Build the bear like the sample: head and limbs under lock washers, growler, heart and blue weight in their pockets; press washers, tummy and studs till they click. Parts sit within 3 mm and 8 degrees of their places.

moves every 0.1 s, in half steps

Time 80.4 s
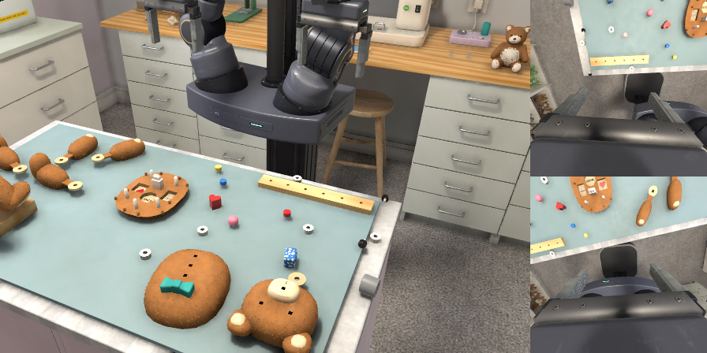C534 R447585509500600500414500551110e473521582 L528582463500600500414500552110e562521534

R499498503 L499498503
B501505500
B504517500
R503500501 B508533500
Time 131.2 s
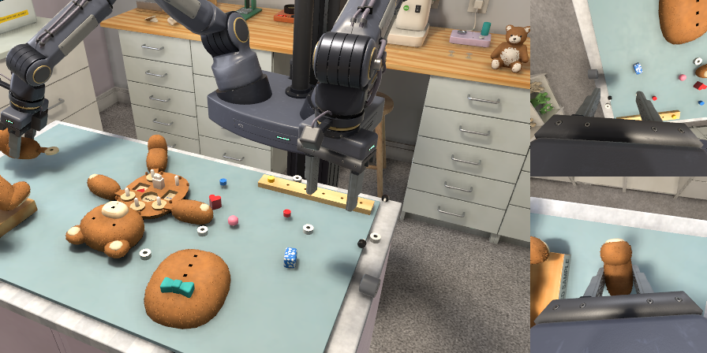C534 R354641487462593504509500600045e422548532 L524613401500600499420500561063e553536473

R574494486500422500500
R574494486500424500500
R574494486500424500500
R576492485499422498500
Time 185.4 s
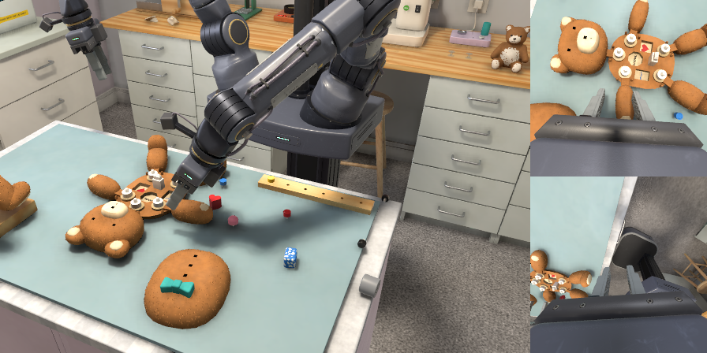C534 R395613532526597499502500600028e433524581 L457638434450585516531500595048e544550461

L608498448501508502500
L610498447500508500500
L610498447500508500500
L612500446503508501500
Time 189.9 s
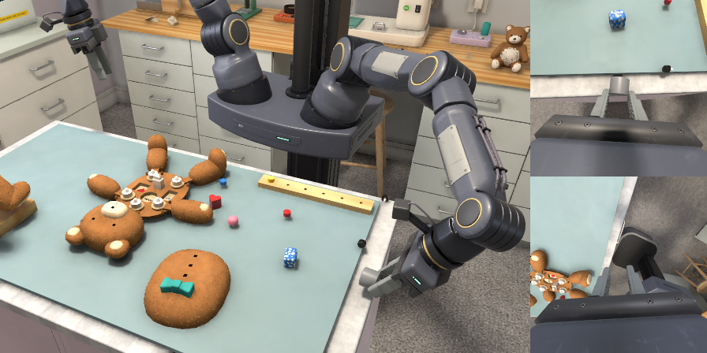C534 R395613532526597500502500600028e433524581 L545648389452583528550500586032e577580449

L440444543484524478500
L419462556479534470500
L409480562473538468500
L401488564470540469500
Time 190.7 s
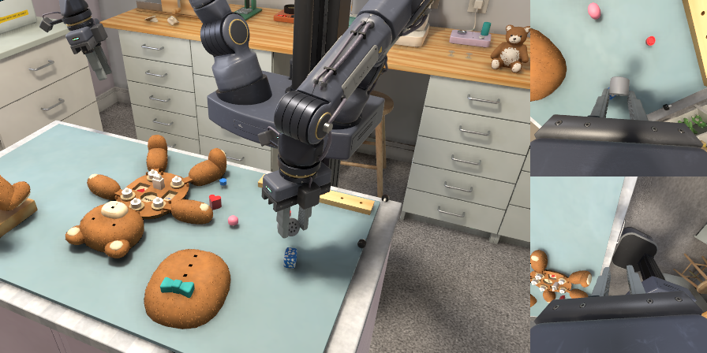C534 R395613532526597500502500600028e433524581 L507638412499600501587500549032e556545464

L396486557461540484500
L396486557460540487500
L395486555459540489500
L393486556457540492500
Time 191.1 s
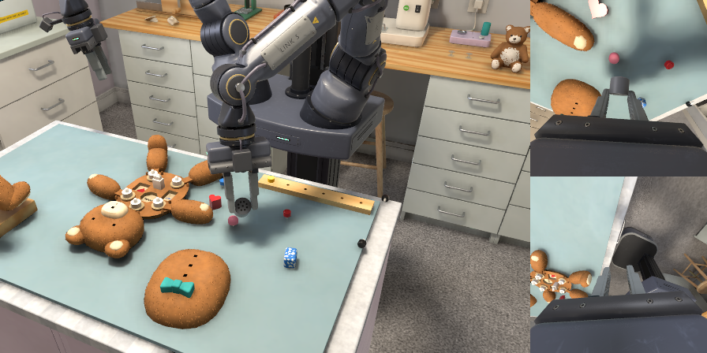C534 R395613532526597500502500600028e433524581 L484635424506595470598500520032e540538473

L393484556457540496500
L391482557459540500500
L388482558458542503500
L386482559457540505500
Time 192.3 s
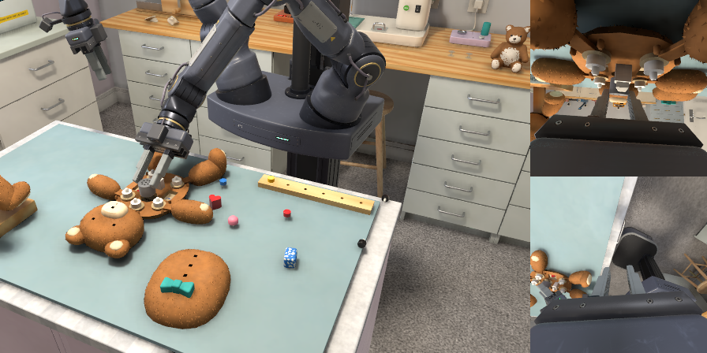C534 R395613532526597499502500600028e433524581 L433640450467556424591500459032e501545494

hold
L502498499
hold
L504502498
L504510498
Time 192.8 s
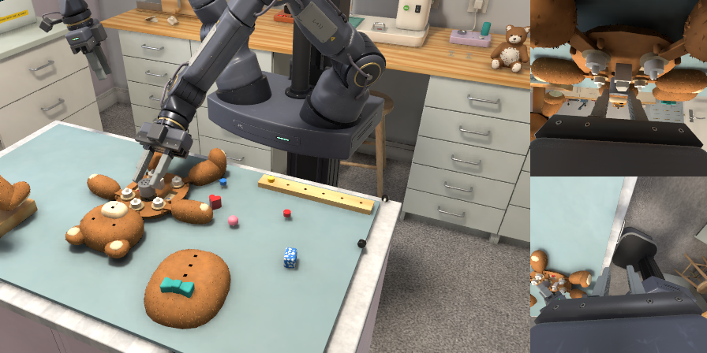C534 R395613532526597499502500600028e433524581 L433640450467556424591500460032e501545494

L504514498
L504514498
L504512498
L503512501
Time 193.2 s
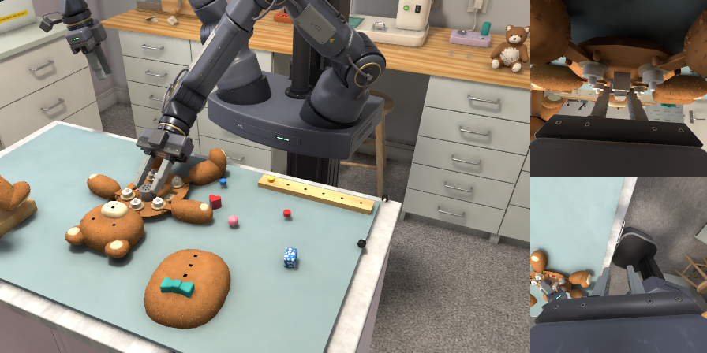C534 R395613532526597499502500600028e433524581 L434643449467556424591500460032e500547494

L503508501
hold
hold
R503498501500500500504 L503500501500500500514
hold
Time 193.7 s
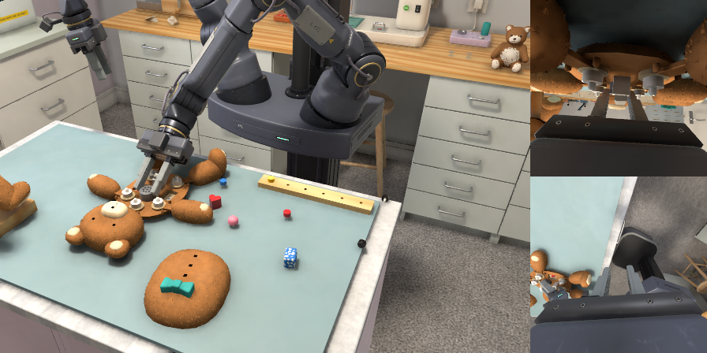C534 R395613532526597499502500600028e433524581 L434644449467556424592500460032e499547494

hold
hold
hold
hold
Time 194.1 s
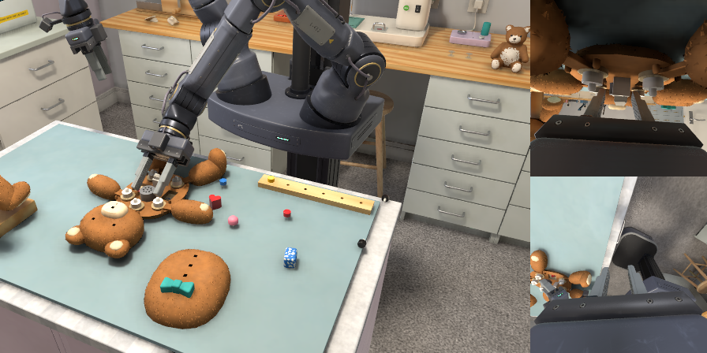C534 R395613532526597500502500600032e433524581 L434644449467556424591500460046e499548494

L506482498500498500500
L513456495502494499500
L538442486504476500500
L574448475510450498500
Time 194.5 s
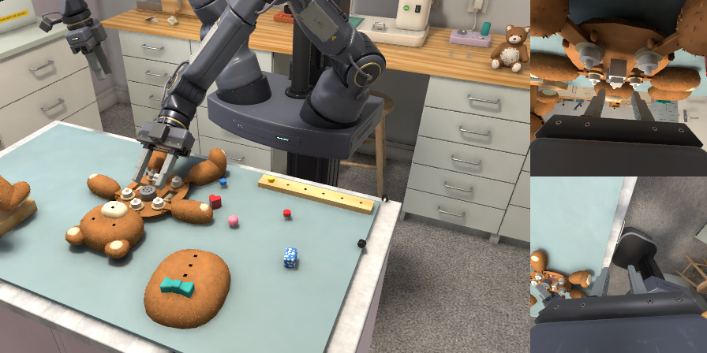C534 R395613532526597499502500600032e433524581 L437637448473557423594500467046e503543494

L601460466514432498500
L609474465516426497500
R516502487500502504500 L613480465517422499500
R536510463500504511500 L613480470517420504500
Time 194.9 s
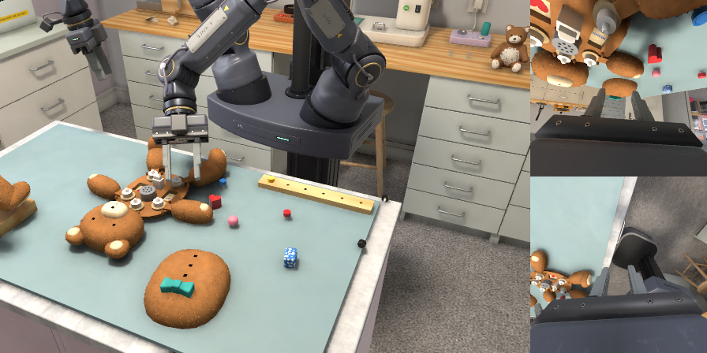C534 R396613531525597499502500600032e433524581 L459631441514567427598500519046e509539492

R557516439501506517500 L613482470516420506500
R569522421502508521500 L611482470514420507500
R575524416502508521500 L606482473512422508500e537504458
R578526413501508523500 L604482474511422511500
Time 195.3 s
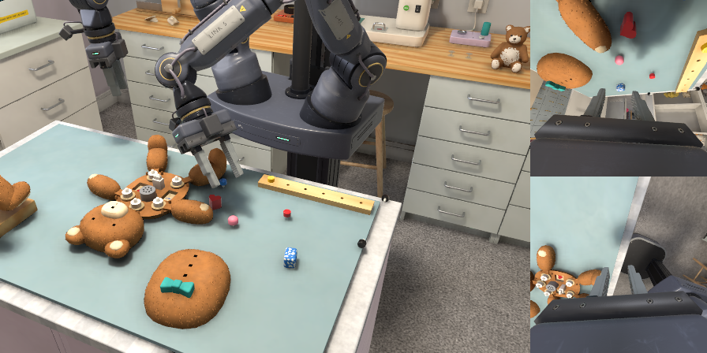C534 R409618516511599500507499600032e435523578 L482627435546575453571500570046e517539484

R578526413501508523500 L604482474510422513500
R579524415501510523500 L602482474508422514500
R577522415503510523500 L597482477504422516500
R577522415503510523500 L594482476502424514500
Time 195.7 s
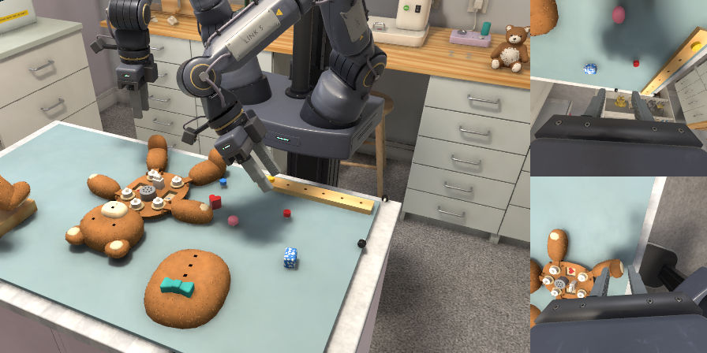C534 R426624497493600502514499599032e438524563 L503623429555583489520500598046e528539477

R578524413503508523500 L595482473500422515500
R578524413503508523500 L594482471498422516500
R577524415503510523500 L592480472496422517500
R574522419503510523500 L586480472494424516500
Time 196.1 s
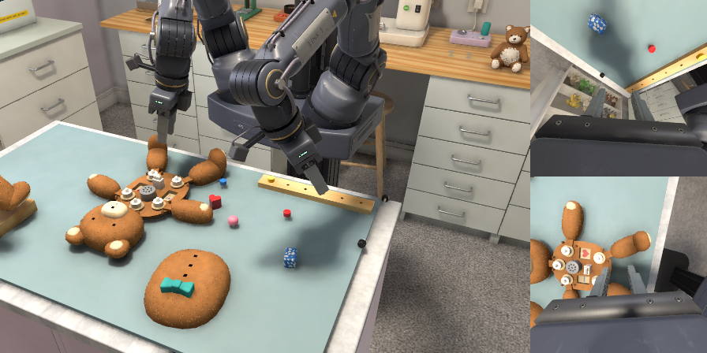C534 R443629478476597505520499598032e450529540 L524620423542589517462500593046e541538473

R574522419503508523500 L585480471492424512500
R577522415505508522500 L588480467489422511500
R573524417505508522500 L586482466488424512500
R572528420505508522500 L587480465487424510500
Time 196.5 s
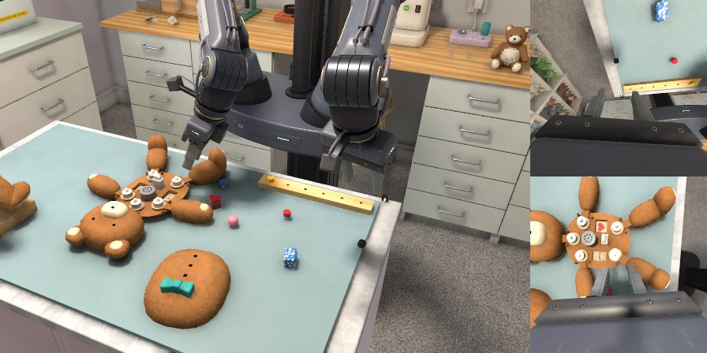C534 R459634459461591511527500596032e468542520 L543616415519594528417500556046e553538471

R560532436505506517500 L578482469487432505500
R542538456503504512500 L564484473488442503500
R521530478500502506500 L541488483492462501500
R506514493 L519492494496482500500
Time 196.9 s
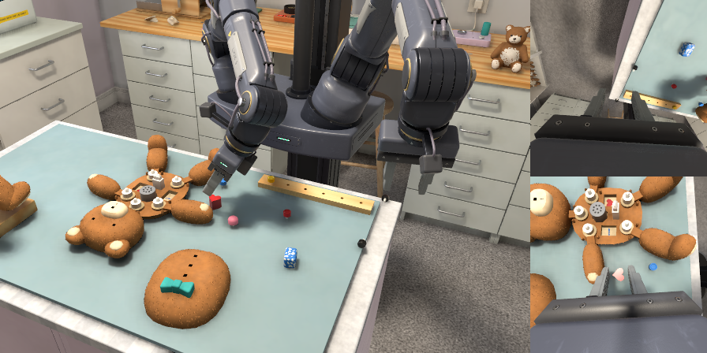C534 R469642449452587516530499595032e480557509 L557613409504596526401500517046e560539471

hold
hold
hold
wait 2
L498498505
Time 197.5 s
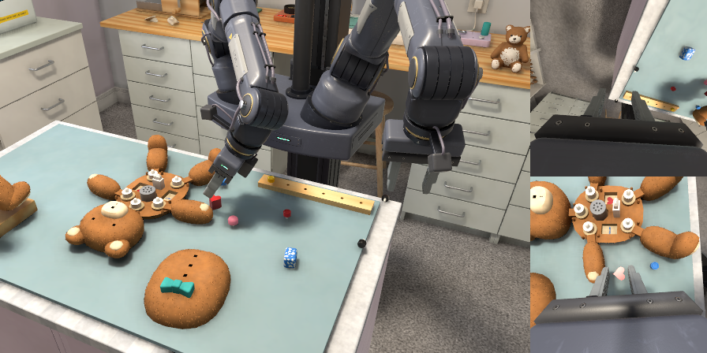C534 R469642449452587515530500595032e480557509 L557613409504597525401500515046e560539471

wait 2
L499498503
hold
R499502503
R499522503
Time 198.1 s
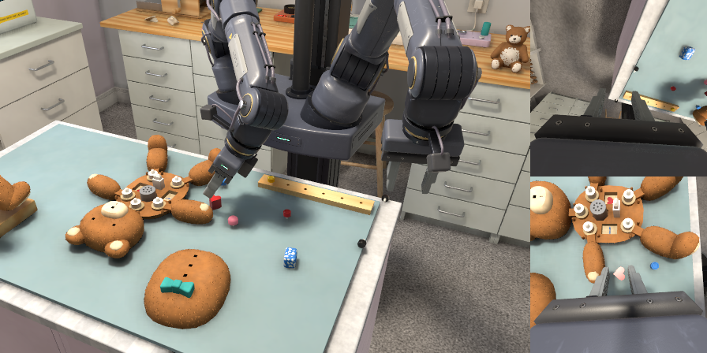C534 R469642449452587515530500595032e480557509 L557613409504597525401500515046e560538471

R500540500
R500530500
R499510503
hold
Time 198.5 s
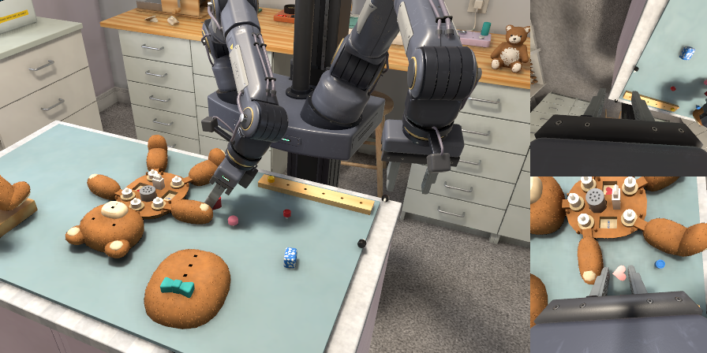C534 R469648448452587515530500595032e481560507 L557613409504597526401500515046e560538471

hold
R501498502500500500468
hold
hold
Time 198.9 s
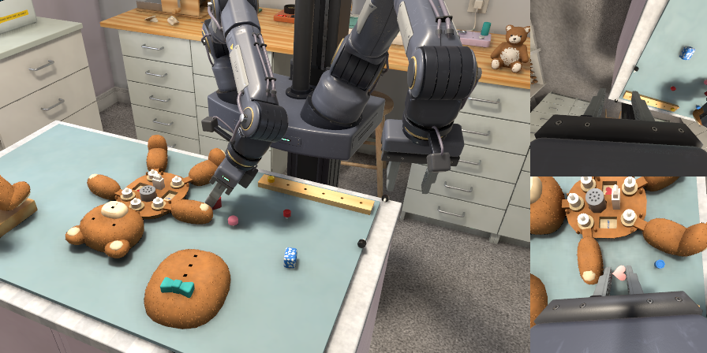C534 R469648448452587515530500595024e481560507 L557613409504597525401500515046e560538471

hold
R499494503
R499472503
R497448503498494501500e490474513
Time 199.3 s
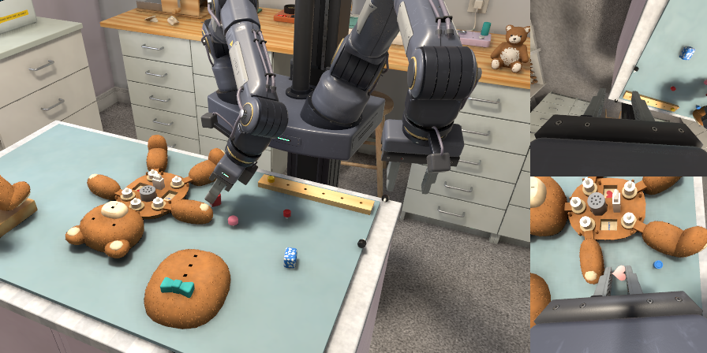C534 R469645448452587515530500595023e481559508 L557613409504597526401500515046e560538471

R484444504498474501500
R472454505500452500500
R463468505500438500500
R459476506500428500500
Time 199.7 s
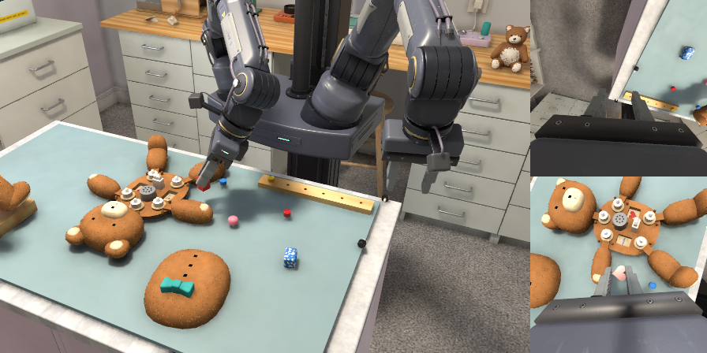C534 R463636449450587496493500600023e475547515 L557613409504597526401500515046e560538471

R459484506500426500500
R461486506500426500500
R464490507500424500500
R466492508500426500500
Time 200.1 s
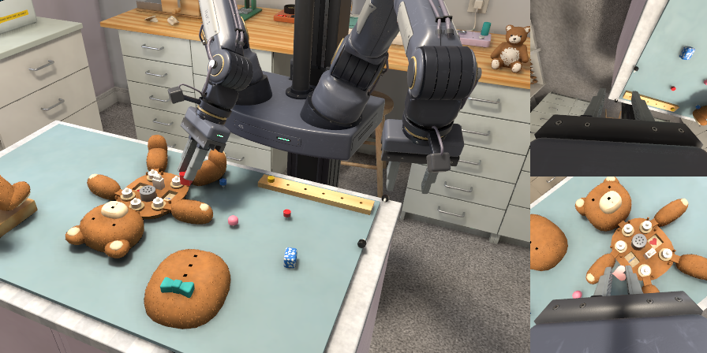C534 R455634449460587470440500580023e464536526 L557613409504597526401500515046e560539471

R466492508500426500500e422476546
R466492508500424500500e411484546
R465492510500424500500
R468492511500426500500
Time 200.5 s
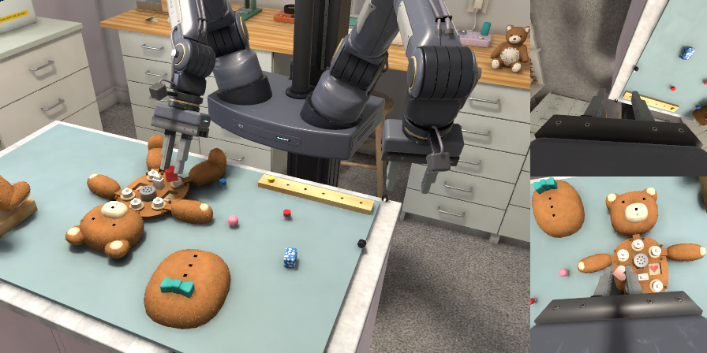C534 R448632451482587453407500535023e446532537 L557613409504597525401500515046e560538471

R471492512500428500500
R471492512500430500500
R469494513500428500500
R468494516500428500500
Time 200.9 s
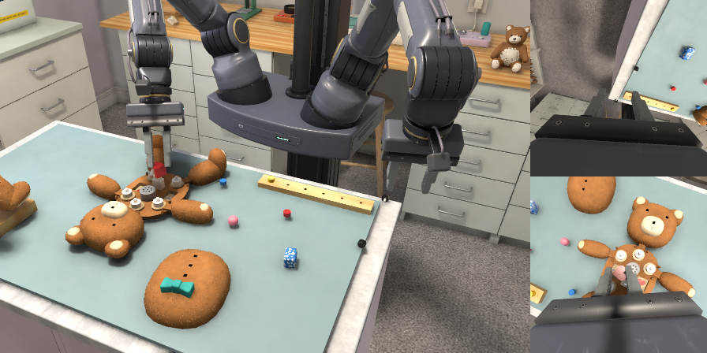C534 R442631453508587451401500483023e423538547 L557613409504597526401500515046e560539471

R470496517500426500500
R469496520500424500500
R467500520500424500500e420592516
R467504520500424500500
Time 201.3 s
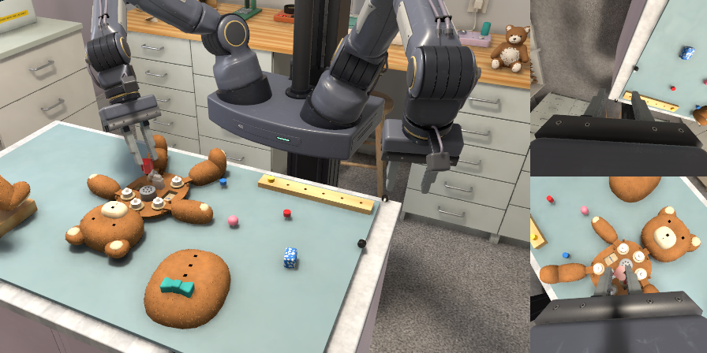C534 R435630457533587463425500434023e403554553 L557613409504597525401500515046e560539471

R469518520500426500500
R471532519497430499500
R480544515498452501500
R491550508500478500500
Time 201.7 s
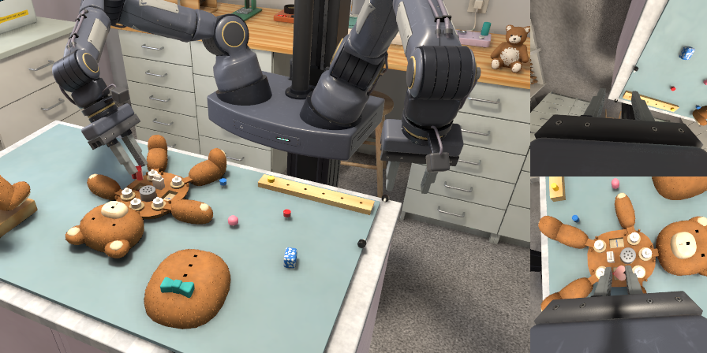C534 R429638460546586479458500409023e396570550 L557613409504597525401500515046e560539471

R500534504501492502500
hold
R501500502
hold
hold
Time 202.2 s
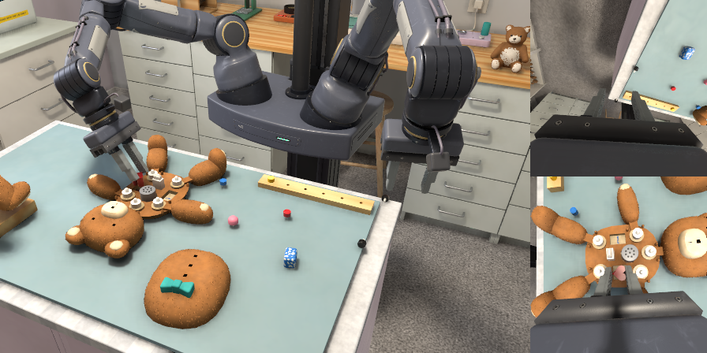C534 R429641460546587480460500408023e396573548 L557613409504597525401500515046e560539471

R502500499500502500500
R503502497
R504506498
R501510502
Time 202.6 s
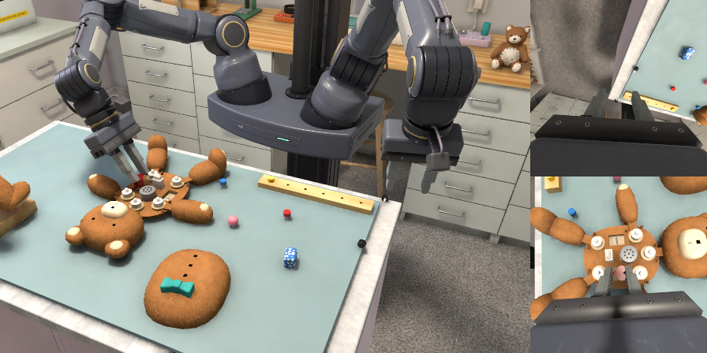C534 R430642459546587480459500409023e396573548 L557613409504597525401500515046e560539471

R499512503
R499512503
R501512502
R501512502
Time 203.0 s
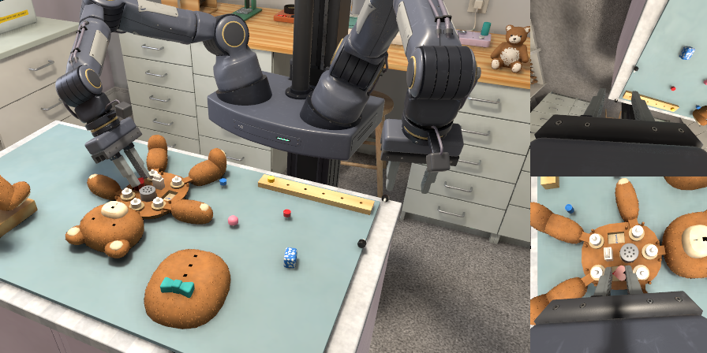C534 R429645459546587480459500409023e395575547 L557613409504597525401500515046e560539471

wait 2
R501500502
hold
R501500502500500500510 L488506503500500500490
L460520502503500501500
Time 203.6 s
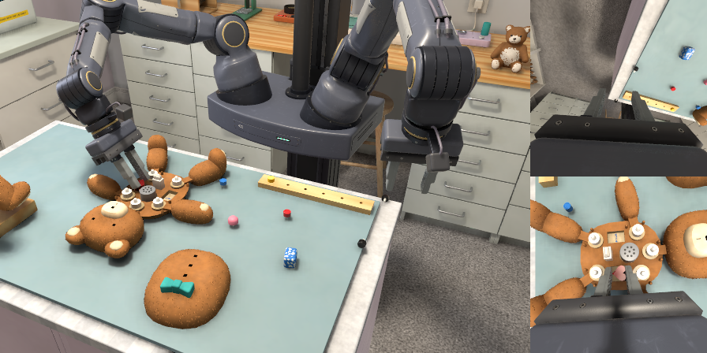C534 R429646459546587480459500409023e395575547 L556613409504597525401500515046e560539471

L426536501506500500500
L404548499508500499500
L392554502508500499500
L390556503506500500500
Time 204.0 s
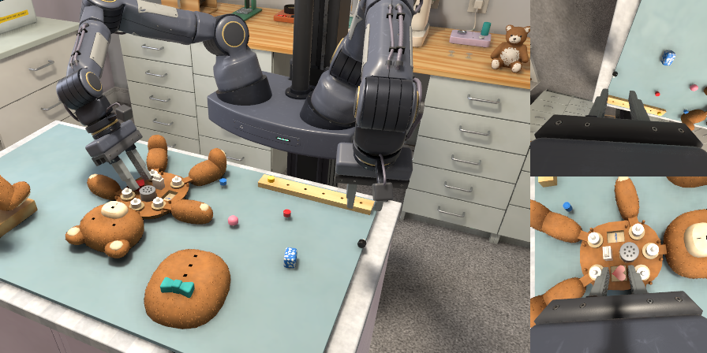C534 R429646459546587480459500409033e395575547 L537623409505595531401500515036e550545465

R502486504500502500500 L392556502506500500500
R500458506500506500500 L394558501506500500500
R498438516502516504500 L407560500506500500500
R495438539507540510500e515420552 L434556502504500500500
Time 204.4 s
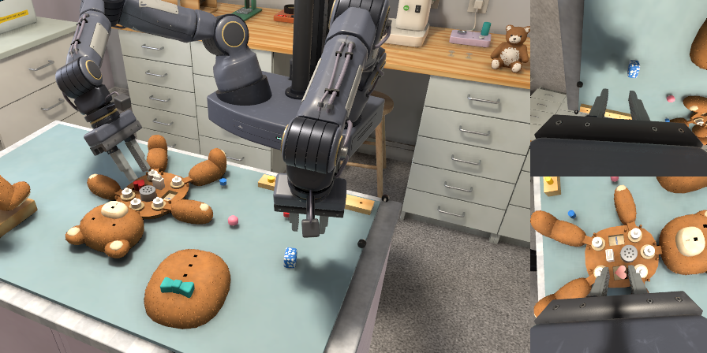C534 R429639461544587478454500411033e396569550 L515636408506593536401500515036e537557458

R494452559511562515500e528400566 L462542503
R492464569513572516500 L486520502500500500500
R491474571516574513500
R492478573518576512500
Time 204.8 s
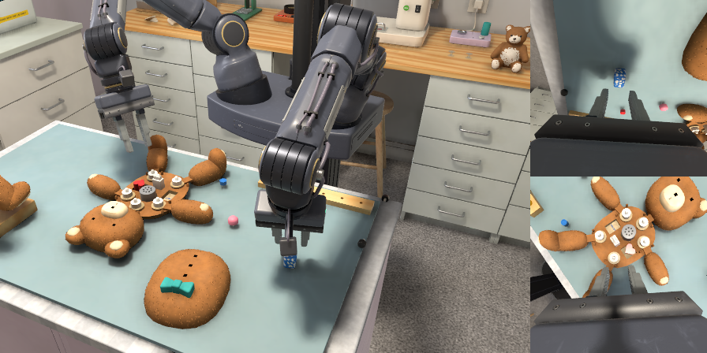C534 R427631474520593470417500444033e406546564 L509642409506593537401500515036e534562456

R493478575521576509500
R493478577521576504500
R496478578522576501500
R499478579523576499500
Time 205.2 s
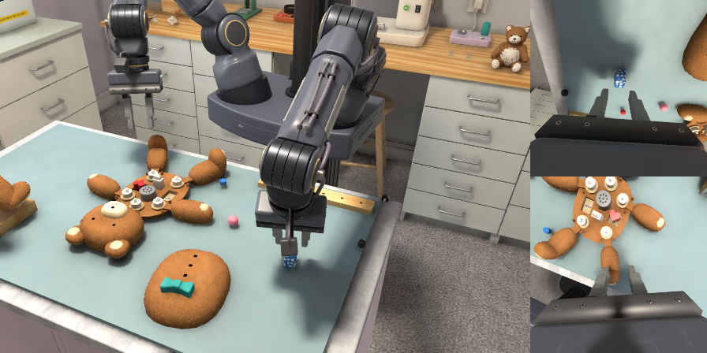C534 R426626490501598480400500498033e420532572 L510642408506593537401500515036e534562456

R499478581523576497500
R499478581521576493500
R500478578520576491500
R502480577519574488500
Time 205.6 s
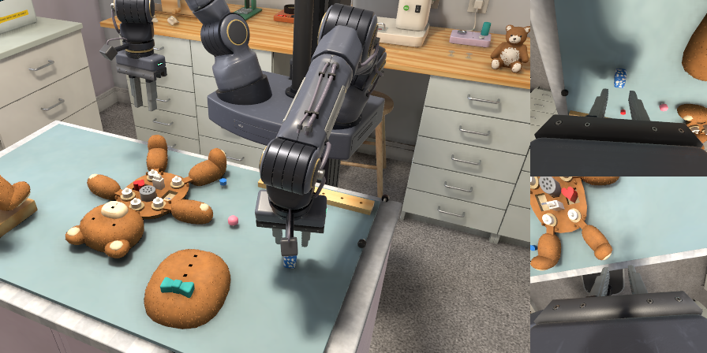C534 R425622507498600496415500553033e429526579 L510642408506593537401500515036e534562456

R506478576517574484500
R506476576516576482500
R506478576512576482500
R506478571509574481500
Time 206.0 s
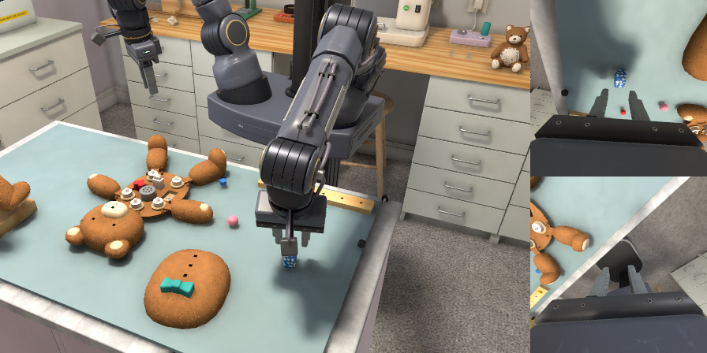C534 R426617523511599505457500590033e436523589 L510642408506593537401500515036e534562456

R506478567507568480500
R504480557503560481500
R504486540501544487500
R504494520
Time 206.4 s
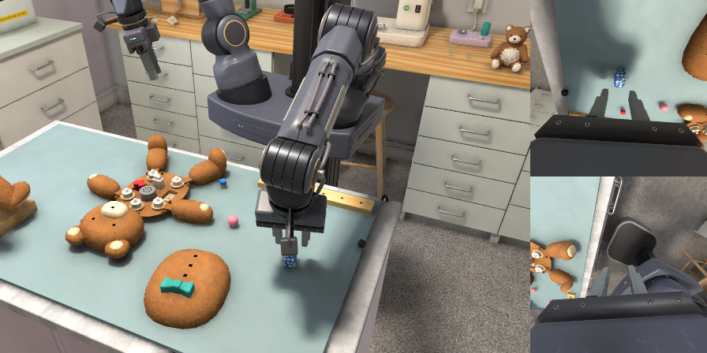C534 R427613535525597500500500600033e446521597 L510642409506593537401500515036e534562456

R502498506502504499500
hold
R500498500500500500500
R501500502
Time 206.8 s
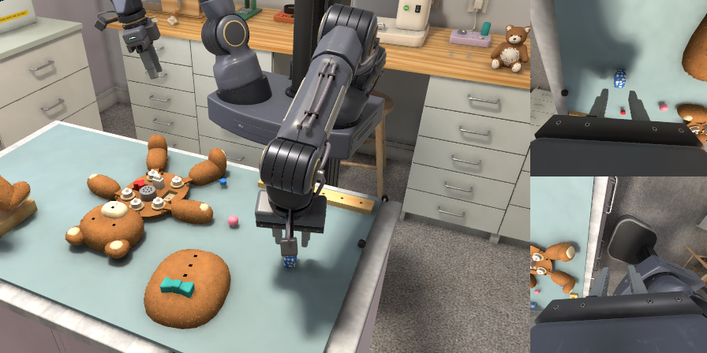C534 R427613535526597500502499600033e446521597 L510642408506593537401500515036e534562456

hold
L503498501
hold
R501498502
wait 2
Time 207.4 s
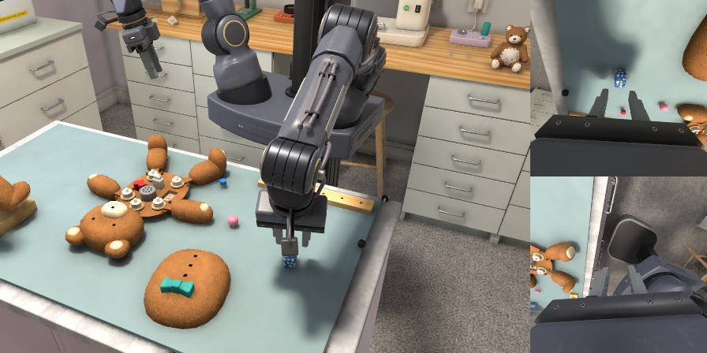C534 R427613536526597500502499600033e446521597 L510642408506593537401500515036e534562456

L500524500500502500500
L499546498
L499536498501502502500
L500510500
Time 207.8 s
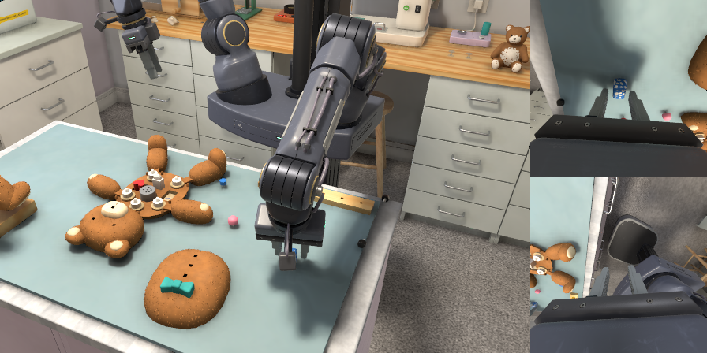C534 R427613535526597500502499600033e446521597 L509648408506593537401499517036e533566454

hold
hold
L501498502499500498464
hold
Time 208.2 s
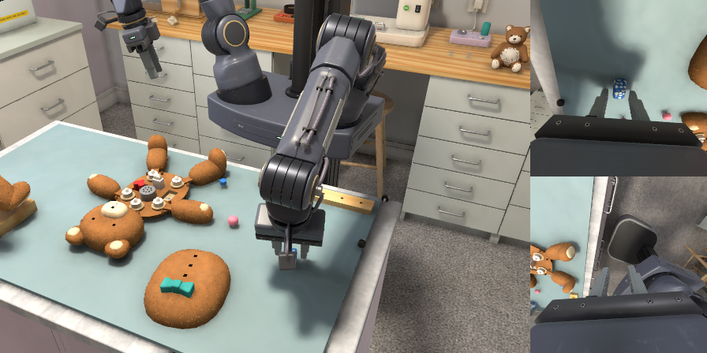C534 R427613536526597500502499600033e446521597 L509648408506593537401500517036e533566454

L501500502500500500500
hold
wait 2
L499496503
L491476510500502500500
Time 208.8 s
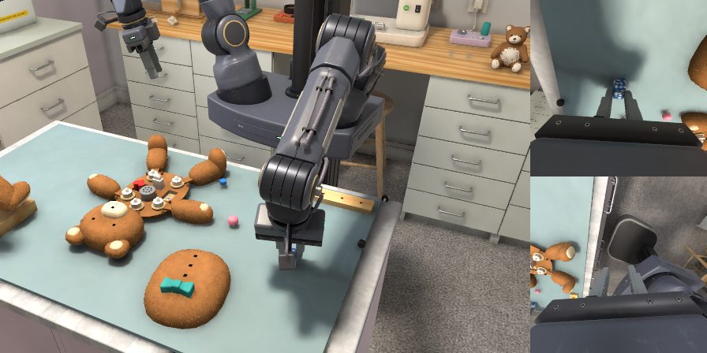C534 R427613536526597500502499600033e446521597 L509648408506593537401500517021e533566454

L476456521500504500500
L448452541500506500500
L422462561500508500500
L408472571500510500500
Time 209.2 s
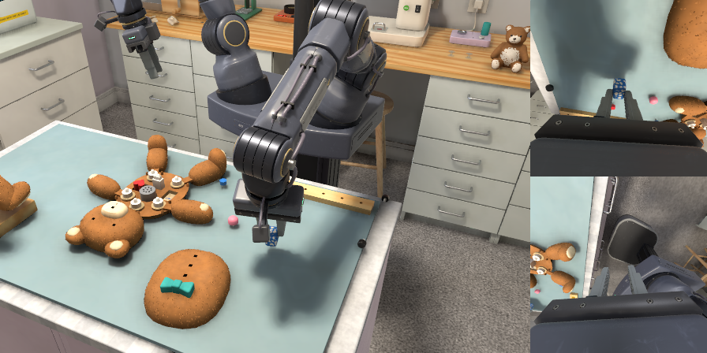C534 R427613536526597500502499600033e446521597 L499640416508593537402500521021e529559459

L405480573500512500500
L404484575500512500500
L406484575500510500500
L402482576501510502500
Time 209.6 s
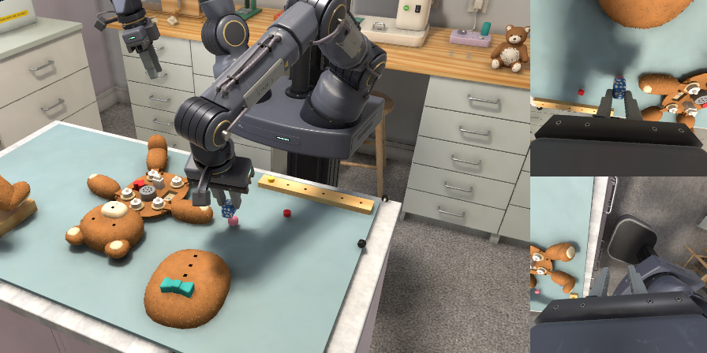C534 R427613536526597500502499600033e446521597 L478636431511593536404501529021e519555467

L403482574501510502500
L403484574500512500500
L408490571500512500500
L417504565501510502500
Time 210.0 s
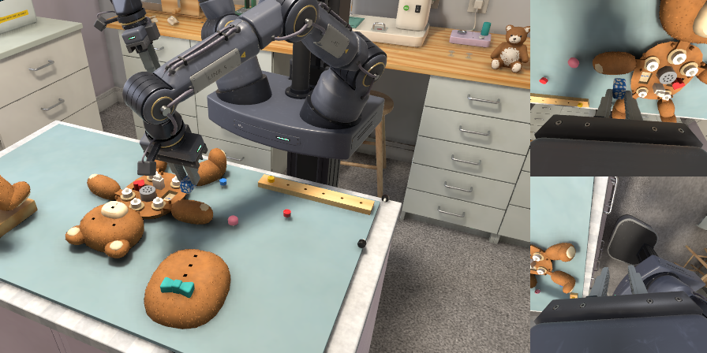C534 R427613536526597500502499600033e446521597 L456633447514593534407501537021e507557474

L432520555501506502500
L458536533500504500500
L484540513
L501528502
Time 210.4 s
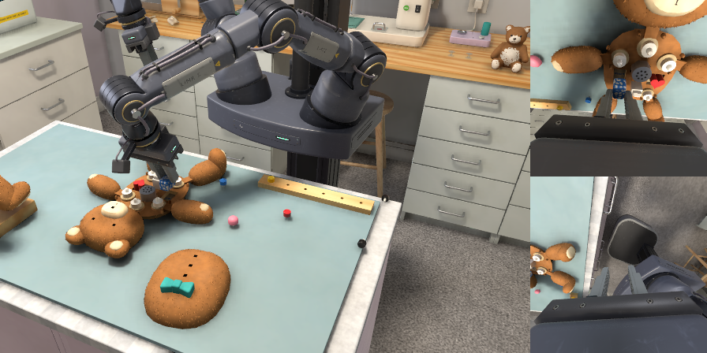C534 R426613536526597500502499600033e446521597 L446640455516593534409501541021e499563477

L504510500
L503502501
hold
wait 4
L504498500
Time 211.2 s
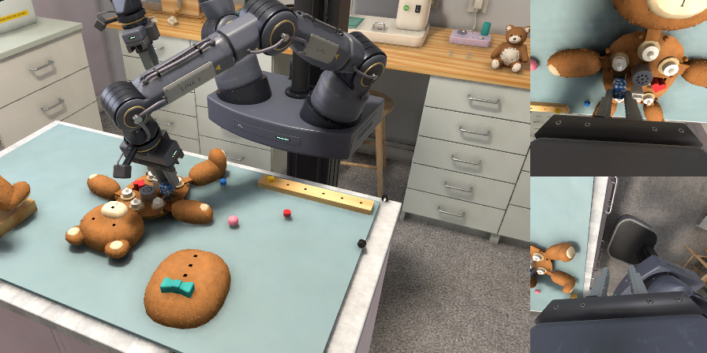C534 R427613536526597500502499600033e446521597 L446641455516593534409500541021e499564476

hold
hold
hold
L504506498
L501514497
